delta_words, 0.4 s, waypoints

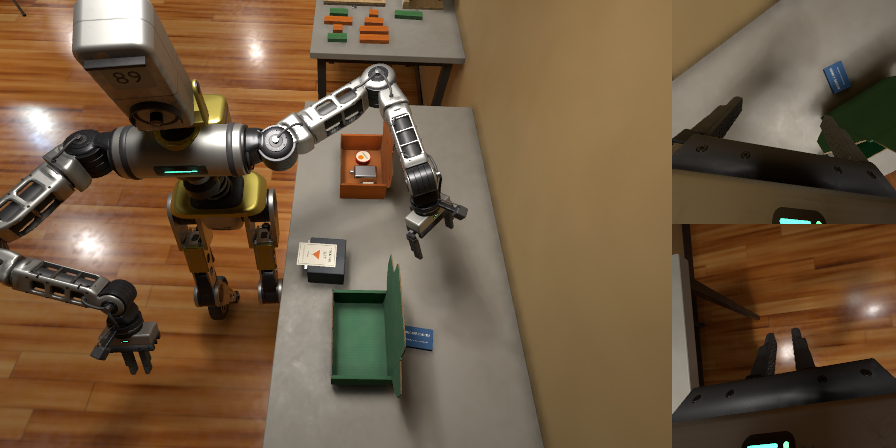R -450 980 218, 3 87 -50, -100 0 -5, 22. L 263 866 512, 32 93 -17, -72 13 -68, 110. Base. Camera 1117, 1 84 54, 100 -1 0

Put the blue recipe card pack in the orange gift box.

R right 0 L right 80 down 39 near 48 tipnear 13 cw 11 tipright 14 B500500500
